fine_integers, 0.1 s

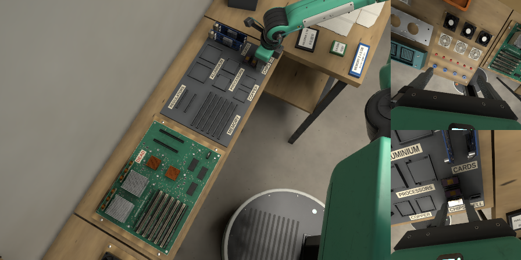R 340 -555 9, 0 0 -100, -28 -96 0, 43. L 511 332 224, 0 0 -100, 0 -100 0, 110. Base. Camera 399 97 981, 10 -33 -94, -96 -27 0
34043,-55532,919,31102,-4387,-14,4288,51095,33183,22440,-31406,-6,41,11000,0,0,0

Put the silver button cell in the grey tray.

34208,-54605,3147,30841,-6217,17,4288,51043,33231,22447,-31415,-6,19,11000,-1,3,-4
